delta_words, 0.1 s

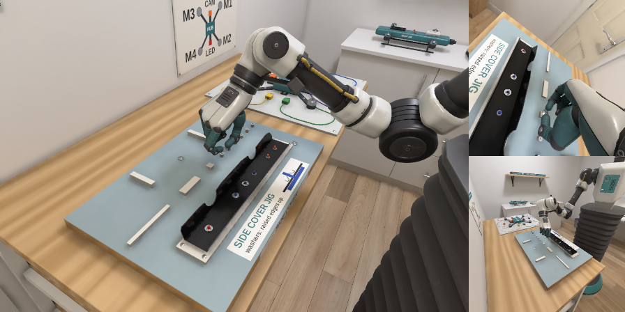R -10 383 520, -6 100 7, -72 0 -70, 2, tips 18 34 106, 18 57 108, 7 44 64, -10 41 56, -22 41 51. Base. Camera 459, 2 61 80, 100 -4 0

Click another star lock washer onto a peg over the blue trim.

R right 46 down 11 near 19 tipnear 1 ccw 7 close 2t501506497i501494497m500501499r500500500l500500500 B500500500
